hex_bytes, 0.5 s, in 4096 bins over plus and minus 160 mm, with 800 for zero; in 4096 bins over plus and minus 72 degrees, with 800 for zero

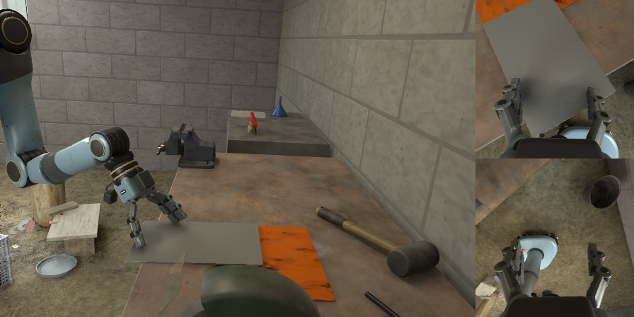R -392 432 337, -2 100 1, -49 0 -87, 104. L -144 419 762, 55 80 -25, -50 8 -86, 104. Camera 433, 2 30 95, 100 -5 0

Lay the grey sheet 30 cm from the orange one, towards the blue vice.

7FD8027FF8008008000006A78905D186691CAE83FF
